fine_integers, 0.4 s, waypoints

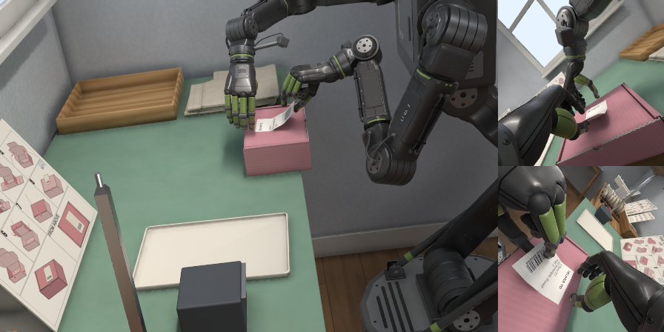R 491 -22 880, 9 -1 -100, 6 100 0, 43, tips 15 18 124, 21 76 126, 4 76 126, -12 77 122, -27 78 109. L 384 -23 904, 54 5 -84, -84 -4 -54, 7, tips 15 -31 125, 15 -62 126, 7 -43 74, -10 -40 66, -22 -39 59. Base. Camera 416 1632 1598, 5 -89 -46, -99 1 -14
49074,-2204,87954,860,30461,-99,4275,1529,1797,12441,2124,7577,12583,382,7567,12572,-1235,7657,12155,-2706,7817,10910,38423,-2323,90351,-19334,18404,-5164,653,1531,-3132,12452,1538,-6220,12556,656,-4349,7426,-987,-4037,6581,-2151,-3901,5925,0,0,0

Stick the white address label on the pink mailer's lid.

47056,-2355,86777,863,30470,-85,4282,1476,1778,12450,2143,7648,12587,384,7649,12569,-1238,7653,12152,-2737,7882,10885,38318,-2400,90349,-19330,18402,-5167,634,1474,-3135,12491,1526,-6207,12554,652,-4353,7440,-993,-4029,6531,-2127,-3903,5936,0,2,3
